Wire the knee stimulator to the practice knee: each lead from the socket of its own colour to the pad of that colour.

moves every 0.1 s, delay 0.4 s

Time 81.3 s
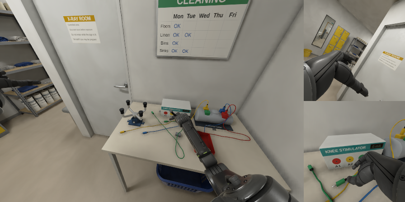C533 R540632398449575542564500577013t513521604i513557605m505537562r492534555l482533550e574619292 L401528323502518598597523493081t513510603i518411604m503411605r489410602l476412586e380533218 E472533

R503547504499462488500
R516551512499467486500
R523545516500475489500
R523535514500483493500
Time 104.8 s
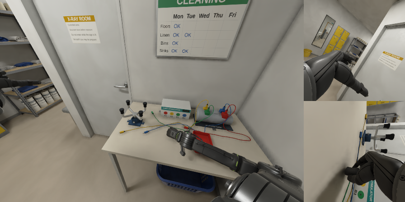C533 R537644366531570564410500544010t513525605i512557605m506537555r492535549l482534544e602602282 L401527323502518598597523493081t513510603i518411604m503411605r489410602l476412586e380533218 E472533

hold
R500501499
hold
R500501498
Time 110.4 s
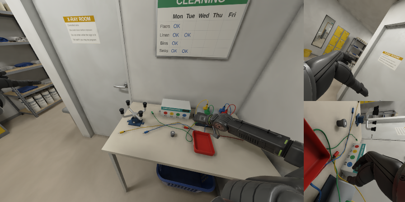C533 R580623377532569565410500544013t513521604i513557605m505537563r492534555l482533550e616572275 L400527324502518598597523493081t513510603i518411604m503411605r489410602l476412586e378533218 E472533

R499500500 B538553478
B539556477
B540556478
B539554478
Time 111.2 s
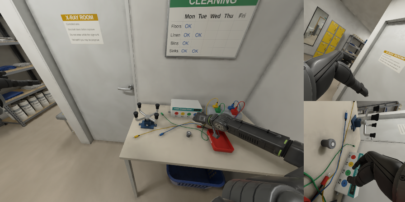C533 R581623377532569565410500544013t513521604i513557605m505537563r492534555l482533550e619572275 L400528324502518598597523493081t513510603i518411604m503411605r489410602l476412586e380533219 E472533

B514520492
B506510496
hold
hold
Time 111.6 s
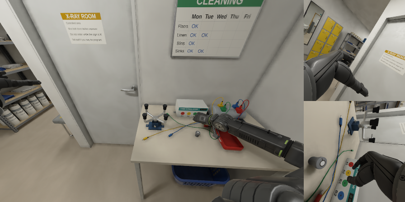C533 R581623377532569565410501544013t513521604i513557605m505537563r492534555l482533550e620572274 L401528323503518598597522493081t513510603i518411604m503411605r489410602l476412586e381533218 E472533

hold
hold
hold
hold
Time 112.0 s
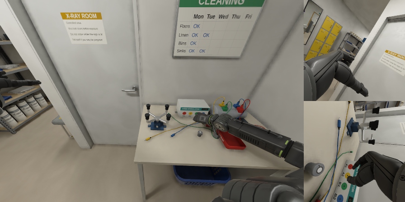C533 R581623377532569565410500544013t513521604i513557605m505537563r492534555l482533550e618572274 L401527323503518598597523493081t513510603i518411604m503411605r489410602l476412586e380533218 E472533

hold
hold
hold
hold
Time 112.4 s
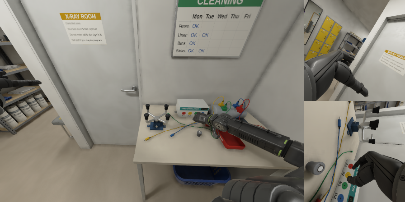C533 R581623377532569565410500544013t513521604i513557605m505537563r492534555l482533550e618572275 L401528324502518598597523493081t513510603i518411604m503411605r489410602l476412586e380533218 E472533

hold
hold
hold
R506495500502501507500e501503494
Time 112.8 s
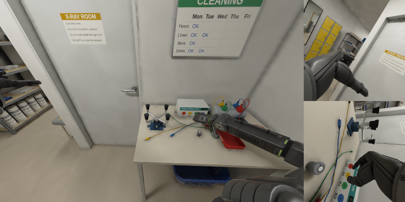C533 R581623377532569565410500544013t513521604i513557605m505537563r492534555l482533550e618572275 L401527324502518598597523493081t513510603i518411604m503411605r489410602l476412586e380533218 E472533

R513491501505503514500e501506490
R521487503508505521500e502507484
R527485504510506525500e500517480
R533484506511508529500e492544475
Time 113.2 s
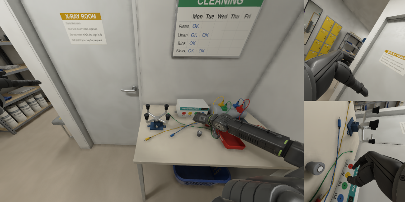C533 R581623377531570565410499544013t513521604i513557605m505537563r492534555l482533550e618572275 L401528323502518598597523493081t513510603i518411604m503411605r489410602l476412586e380533218 E472533

R537484507512509535500e478574475
R537486508512508540500e465587483
R534489508511506544500e459579496
R533493508508506546500e462559509
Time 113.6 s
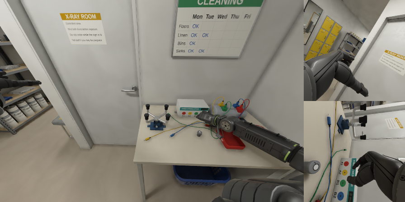C533 R588619379518570569416475548013t513521604i513557605m505537563r492534555l482533550e618577268 L401528323502518598597523493081t513510603i518411604m503411605r489410602l476412586e380533218 E472533

R533496509502506546500e472536517
R535500509496506545500e484516521
R535503509488506543500
R535507509481506540500
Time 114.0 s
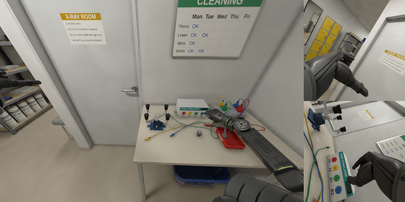C533 R599615382495565575440438550013t513521604i513557605m505537563r492534555l482533550e608601265 L400528324502518598597523493081t513510603i518411604m503411605r489410602l476412586e380533218 E472533

R533511509474507536500
R531516510468508531500
R527520510463510525500
R524524511460512519500
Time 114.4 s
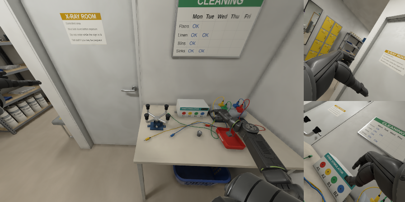C533 R609616385469563571477423559013t513521604i513557605m505537563r492534555l482533550e605603272 L401528324502518598597523493081t513510603i518411604m503411605r489410602l476412586e380533218 E472533

R519527510458514513500
R515530510459516509500
R511531508462517505500
R508530506468517503500
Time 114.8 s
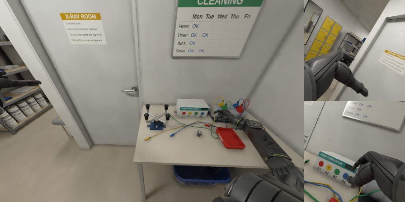C533 R616623388452573549504446584013t513521604i513557605m505537563r492534555l482533550e609592280 L401528324502518598597523493081t513510603i518411604m503411605r489410602l476412586e380533218 E472533

R505528504476514501500
R502524502483511500500
R500516500
hold
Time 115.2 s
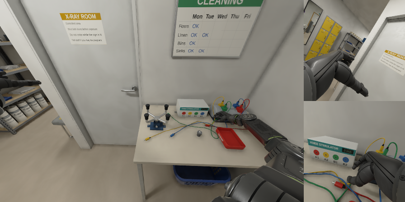C533 R620633390451584524522485596013t513521604i513557605m505537563r492534555l482533550e609580292 L400528323502518598597523493081t513510603i518411604m503411605r489410602l476412586e380533218 E472533

hold
hold
hold
hold
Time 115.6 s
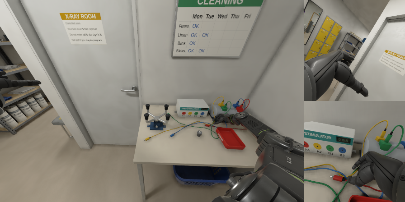C533 R621640391452586516532500595013t513521604i513557605m505537563r492534555l482533550e606580296 L401528323502518598597523493081t513510603i518411604m503411605r489410602l476412586e380533218 E472533

hold
hold
R498498498
hold
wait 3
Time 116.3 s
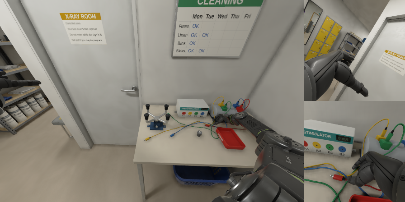C533 R620640391453587516532500595013t513521604i513557605m505537563r492534555l482533550e606580296 L401528323502518598597523493081t513510603i518411604m503411605r489410602l476412586e380533218 E472533

R493499496t500503500i500497500
R486500493t500504499m500500499
R480500489t500501500i500499500m499500500
R476500487t500502500i500498500
R475500487t501508498i501491497m500500498r500500499l500500499
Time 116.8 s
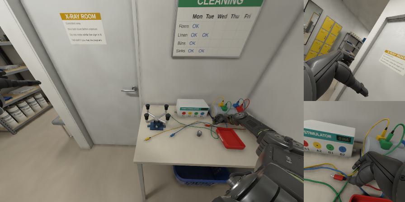C533 R620640391453587516532500595013t513521604i513557605m505537563r492534555l482533550e607580296 L401528323502518598597523493081t513510603i518411604m503411605r489410602l476412586e380533218 E472533

R477501489500501501500t500499500i500499500m501500500r500500501l500499500
R483504493t500505499i500495499m500500499r500500499l500500499
R488508497t499496502i499504502m500500501r500500501l500500501
R494508500t500504499i500497499r500500499l501500500
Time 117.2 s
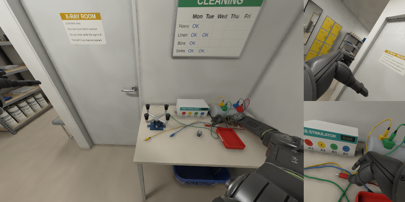C533 R615640388453587516532500595008t513525604i513554605m505537562r492534555l482533550e611574292 L401527323502518598597523493081t513510603i518411604m503411605r489410602l476412586e380533218 E472533

R497509502t500497501i500504501r500500501
R500508503
R500507504
R500507504
